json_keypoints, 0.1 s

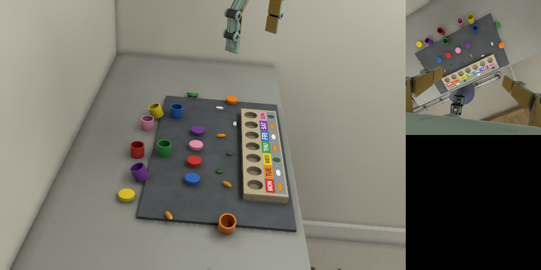R 672 -129 306, 0 0 -100, 0 -100 0, 176. Base. Camera 103 904 766, 47 -70 -54, -80 -59 7
{"arm": {"points": [671.9, -129.3, 426.3, 671.8, -31.4, 306.3, 671.9, -227.3, 306.3]}, "base": [0.0, 0.0, 0.000]}

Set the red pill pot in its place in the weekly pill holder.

{"arm": {"points": [671.9, -129.4, 421.4, 671.9, -31.4, 301.3, 671.9, -227.4, 301.4]}, "base": [0.1, -0.1, 0.000]}
